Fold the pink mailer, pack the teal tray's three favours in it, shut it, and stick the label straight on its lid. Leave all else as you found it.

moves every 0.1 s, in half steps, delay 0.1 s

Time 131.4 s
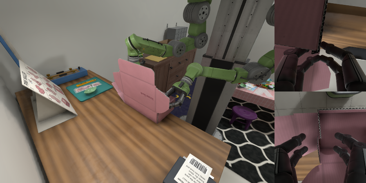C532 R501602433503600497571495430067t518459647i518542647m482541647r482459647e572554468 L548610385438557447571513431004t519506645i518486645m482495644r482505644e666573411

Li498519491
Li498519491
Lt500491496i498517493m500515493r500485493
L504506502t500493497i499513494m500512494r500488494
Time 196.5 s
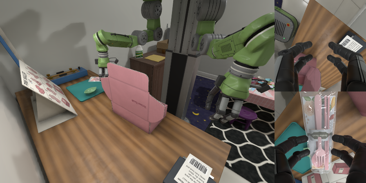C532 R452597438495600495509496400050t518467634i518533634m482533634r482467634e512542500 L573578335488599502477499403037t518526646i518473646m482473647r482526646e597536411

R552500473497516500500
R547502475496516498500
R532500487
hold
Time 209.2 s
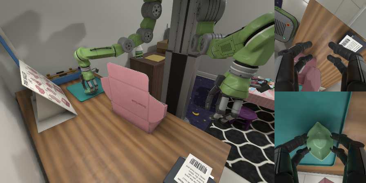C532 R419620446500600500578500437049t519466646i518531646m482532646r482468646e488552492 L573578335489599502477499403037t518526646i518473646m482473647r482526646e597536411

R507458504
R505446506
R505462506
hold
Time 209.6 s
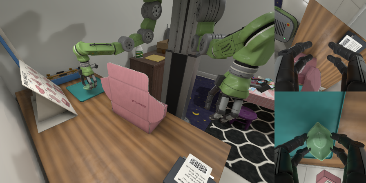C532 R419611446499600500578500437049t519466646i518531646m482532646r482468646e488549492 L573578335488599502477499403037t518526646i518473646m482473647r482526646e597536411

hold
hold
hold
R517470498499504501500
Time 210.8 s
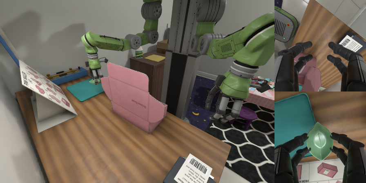C532 R439599439497600496548498413049t519466646i518531646m482532646r482468646e504547495 L573578335489599502477499403037t518526646i518473646m482473647r482526646e597536411

R568492488496538498500
R570492487496538498500
R570496484496538498500
R572498471497538497500
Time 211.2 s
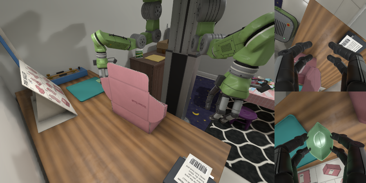C532 R451597436496600495525496403049t519466646i518531646m482532646r482468646e510547497 L573578335488599502477499403037t518526646i518473646m482473647r482526646e597536410

R576498458497538497500
R581500446496538498500
R582502439494538497500
R583502433494538497500
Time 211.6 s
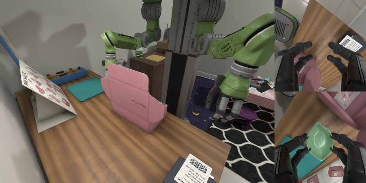C532 R469596424494600494494493400049t519466646i518531646m482532646r482468646e518545495 L573578335489599502477499403037t518526646i518473646m482473647r482526646e597536410

R584502432494538497500
R584502432494536497500
R584500432494536497500
R584500432496538498500
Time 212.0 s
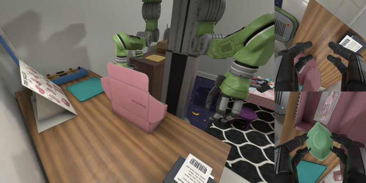C532 R484596409494600492470491405049t519466646i518531646m482532646r482468646e520542489 L573578335489599502477499403037t518526646i518473646m482473647r482526646e597536411

R581502435494538500500
R573512440494534497500
R558524451496528496500
R535548467502518496500
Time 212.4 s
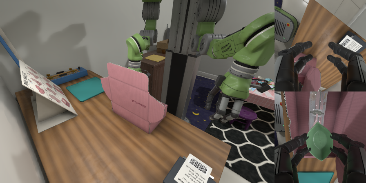C532 R500597394493599492445489417049t519466646i518531646m482532646r482468646e525539478 L573578335488599502477499403037t518526646i518473646m482473647r482526646e597536411

R513570485504508493500
R500572497503502494500
R494564503502500496500
R496552507
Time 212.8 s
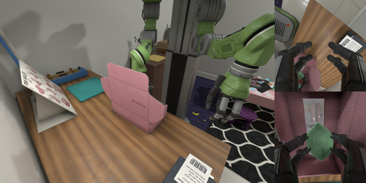C532 R504609387496600495438494422049t519466646i518531646m482532646r482468646e525540470 L573578334488599502477499403037t518526646i518473646m482473647r482526646e597536411

R500538508
R501522510
hold
R501502507
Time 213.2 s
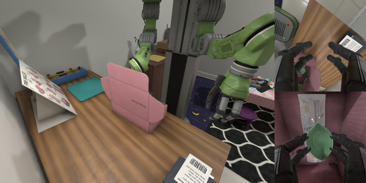C532 R504618387497600496438495422049t519466646i518531646m482532646r482468646e524543469 L573578335488599502477499403037t518526646i518473646m482473647r482526646e597536411

hold
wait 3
R501500510
hold
R500502508
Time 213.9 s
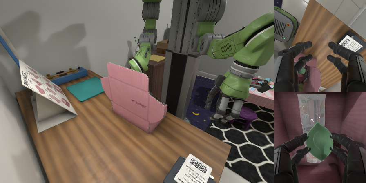C532 R504618387497600495438494422049t519466646i518531646m482532646r482468646e524543469 L573578335488599502477499403037t518526646i518473646m482473647r482526646e597536411

hold
hold
hold
R503498509t500504500i500493499m500493499r500507499
R505488511t500501500i500499500m500499500r500501500e488498473
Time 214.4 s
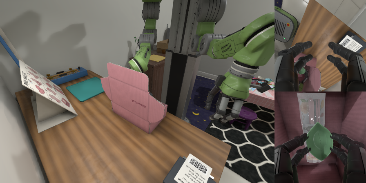C532 R503618387497600495438494422049t519466646i518531646m482532646r482468646e524543469 L573578335488599502477499403037t518526646i518473646m482473647r482526646e597536411

R508456514499500501500t500499500i500501500m500501500r500499500e492496483
R509424519497498503500t500499500i500502500m500502500r500499500e496488493
R512414527494496505500t500498500i500502500m500502500r500498500
R512426536493490507500t500500499i500500499m500500499r500500499
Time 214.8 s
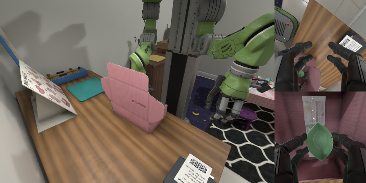C532 R504609389496600494438493422053t519464646i518533647m482534647r482466646e525543472 L573578334488599502477499403037t518526646i518473646m482473647r482526646e597535411

R500454538496478507500t500495500i500506500m500505500r500494500
R485478536500468506500t500498500i500505500m500503500r500497500
R476494536501464504500t500498500i500505500m500504500r500496500
R473496536501462501500i500502500m500501500r500499500
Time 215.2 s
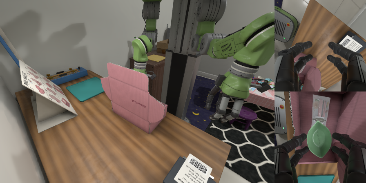C532 R503597396492599489454486412061t519461646i518538646m482538646r482462646e526544483 L574578335488599502477499403037t518526646i518473646m482473647r482526646e597535411

R475498537503462503500
R475496537501462504500t500501500i500499500m500499500r500501500
R476496536501462504500t500505500i500493500m500493500r500507500
R476496536501462504500t500502500i500498500m500499500r500502500
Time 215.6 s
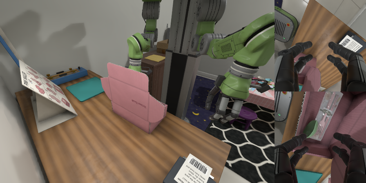C532 R498596402493599488477486404062t519461646i518539646m482539646r482461646e525545487 L573578335488599502477499403037t518526646i518473646m482473647r482526646e597535411

R476498536501462504500t500503500i500495500m500495500r500505500
R475498537501462504500t500500501i500501500m500501500r500499500
R475496537500464503500
R476496536500464503500i500501500m500501500r500499500
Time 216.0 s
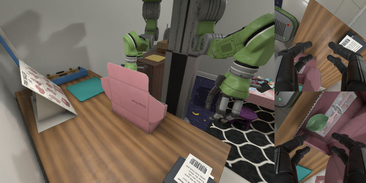C532 R493595408494599486506487401054t519464646i518534646m482535646r482466646e525547493 L573578335488599502477499403037t518526646i518473646m482473647r482526646e597535411

R476498536501462504500
R475498537501462504500t500501499i500499500m500499500r500501500
R476496536501462504500
R476496536501462504500t500502499m500498500
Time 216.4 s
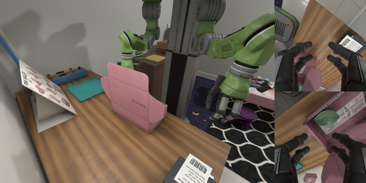C532 R488594415495599485534487407055t519464647i518535646m482535646r482465646e524549497 L573578335488599502477499403037t518526646i518473646m482473647r482526646e597535411

R476498536501462504500t500504500i500495500m500495500r500505500
R476498536503462503500t500501500i500498500m500498500r500502500
R475498537503462503500t500502500i500496500m500496500r500504500
R475496535500462503500t500499500i500499500m500499500r500500501
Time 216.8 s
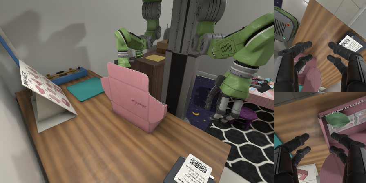C532 R482593422497599485559489420049t519467646i518532647m482532646r482468646e523550501 L573578335488599502477499403037t518526646i518473646m482473647r482526646e597535410

R476498536500462503500t500501500i500500501m500501500
R476498536501462504500i500500501m500501500r500500501
R476496536501462504500t500503500i500494499m500495499r500506499
R476496536501462504500t500501500i500498499m500499500r500502499
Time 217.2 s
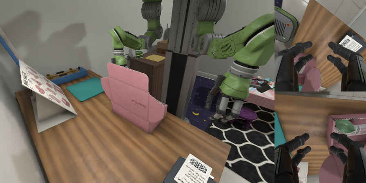C532 R477592428499599485579491440048t519468646i518532647m482532646r482468647e522551504 L573578335488599502477499403037t518526646i518473646m482473647r482526646e597535410

R476496536501462504500t500502500i500495499m500496500r500505499
R476496536501464504500i500501500m500500501r500499500
R476498536501464504500
R476498536500462503500t500501500i500501500r500499500
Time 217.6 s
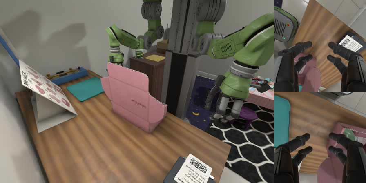C532 R471590435500599485593494465042t519470646i518528646m482529646r482472646e521551505 L573578335488599502477499403037t518526646i518473646m482473647r482526646e597535410

R475496535500462503500
R475496535501462504500t500502500i500499500m500499499r500501500
R476498536501462504500t500502500i500496500m500494499r500504500
R476498536501462504500i500499500m500498500r500502500
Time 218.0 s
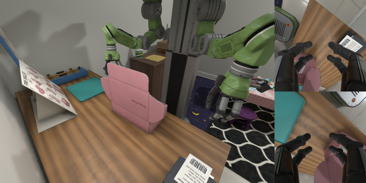C532 R465589442502599486600497492042t519471646i518529646m482529647r482471646e519552506 L573578335488599502477499403037t518526646i518473646m482473647r482526646e597535410

R476496536501462504500t500502500i500497500m500496500r500504500
R478496535500462503500t500506499i500492498m500492498r500508498
R478496535500462503500t500501500i500498500m500498500r500501500
R479498533501466504500i500502501m500503501r500498501
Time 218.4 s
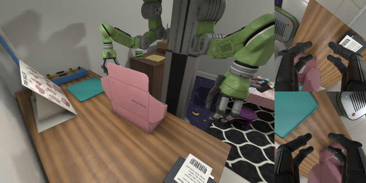C532 R460588449504599487598499521034t519474646i518525646m482524646r482476646e517552507 L573578335488599502477499403037t518526646i518473646m482473647r482526646e597535410

R489498524500478503500m500505501
R498500513t500499501
R503502506i500501500r500499500
hold
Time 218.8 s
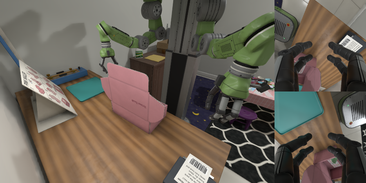C532 R457587453504599488593501537036t519474646i518526647m482526646r482474647e515552508 L573578335488599502477499403037t518526646i518473646m482473647r482526646e597535411

hold
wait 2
R505502506
hold
hold
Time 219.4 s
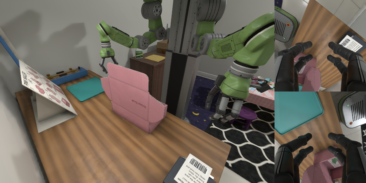C532 R457587453504599488593501537037t519474647i518526647m482526646r482474647e515552508 L573578335488599502477499403037t518526646i518473646m482473647r482526646e597535410

R504502504
hold
R514506492501508501500t500503499i500497499m500498499r500503499
R536512471503522500500t500506498i500492498m500492498r500508498
R552514456504532499500t500501500i500499500m500500501r500501500
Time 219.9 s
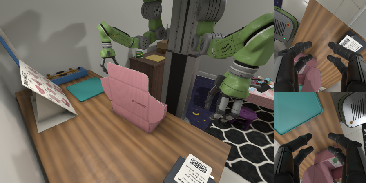C532 R459588451503599488594501533034t519475646i518525646m482525646r482475646e516552508 L573578335489599502477499403037t518526646i518473646m482473647r482526646e597535410

R557514452504536499500t500503500i500496500m500496500r500504500
R557516452504536499500t500500501i500500501m500501501r500500501
R557518452504536499500t500501500i500498500m500497500r500502500
R555516451503536500500t500505499i500493498m500492498r500507498
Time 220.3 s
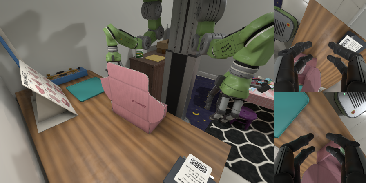C532 R470591439501600491600499507027t519478646i518521646m482522646r482479646e519552505 L573578335488599502477499403037t518526646i518473646m482473647r482526646e597535411

R555514451503534500500t500500501i500501500m500500501r500499500
R555514454503534497500t500503499i500496499m500497499r500504499
R555516454503536497500t500500501i500501501m500500501r500499501
R554516452503536500500t500504500i500497501m500497500r500503501
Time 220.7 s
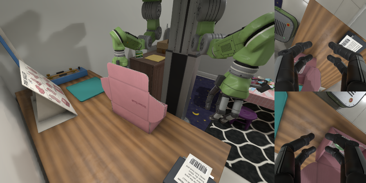C532 R480593428500600495598499481022t519480646i518518645m482519646r482482645e521550500 L573578335489599502477499403037t518526646i518473646m482473647r482526646e597535411

R554514452503534500500t500501500i500500501m500499500r500500501
R555514454501534499500t500505498i500493498m500493498r500507498
R555514454501536499500t500503500i500497500m500497500r500503500
R554514452504536499500t500503501i500496501m500497501r500504501
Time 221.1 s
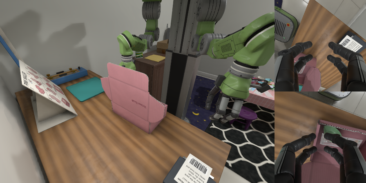C532 R493597415499600498588500453013t519485645i518514645m482514645r482486645e523547491 L573578335489599502477499403037t518526646i518473646m482473647r482526646e597535411

R554514452504536499500t500502501m500499501
R544512465501528499500t500502499i500497499m500497499r500503499
R522506488t500506498i500491496m500491497r500509496
Rt500501500i500499500m500500501r500501500
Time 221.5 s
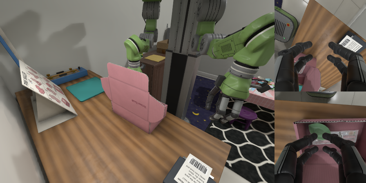C532 R501599406500600501577501437007t519488645i518511645m482511645r482490645e524544483 L573578334488599502477499403037t518526646i518473646m482473647r482526646e597535411

Ri500502501r500498501
Rm500504502
hold
hold
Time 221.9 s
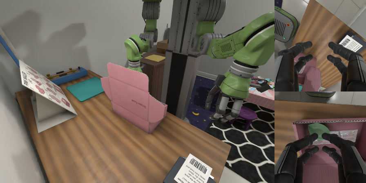C532 R501599406500600500578500437008t519488646i518512646m482512647r482488646e524545484 L573578335488599502477499403037t518526646i518473646m482473647r482526646e597535411

R501502504
hold
R500500506
hold
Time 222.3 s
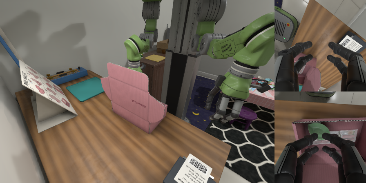C532 R501599406500600500578500437008t519488646i518512646m482513647r482488646e524544484 L573578335488599502477499403037t518526646i518473646m482473647r482526646e597535411

R501502507
R501506507m500499499
R501526507497500503500m500500499
R500546506494500505500m500499500
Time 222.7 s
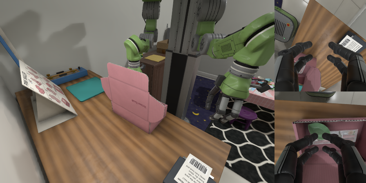C532 R500599406500600500578500437008t519488646i518512646m482512646r482488646e524545484 L573578335488599502477499403037t518526646i518473646m482473647r482526646e597535411

R501558507493500504500t500503499i500495498m500495498r500505498
R500558506493500504500t500501500i500499500m500499500r500501500
R500560506493500504500t500502499i500497499m500497499r500503499
R500554506491500505500t500499501i500501501m500502501r500499501
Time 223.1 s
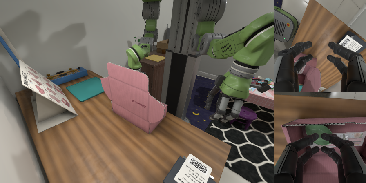C532 R500611406496600496578500437005t519489646i518510646m482510645r482490646e525551486 L573578335488599502477499403037t518526646i518473646m482473647r482526646e597535411

R501534507t500502499i500497499m500497499r500503499
Rt500505498i500493497m500493497r500507497
Rt500499501i500501501m500502501r500499501
Rm500504502
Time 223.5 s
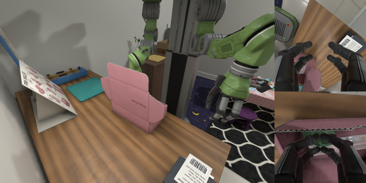C532 R500617406494600493578500437000t519492645i518507644m482507644r482493644e526555489 L573578335488599502477499403037t518526646i518473646m482473647r482526646e597535411

R501502504r500496502
hold
Ri500501500
hold
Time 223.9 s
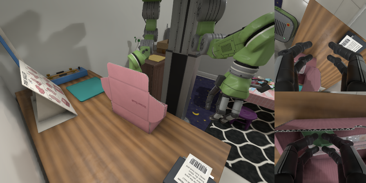C532 R499617406494600493578500437006t519489647i518511647m482511647r482489647e526555489 L573578335488599502477499403037t518526646i518473646m482473647r482526646e597535411

hold
R503502506
R503506506
R503510506
R501512504
R501512504
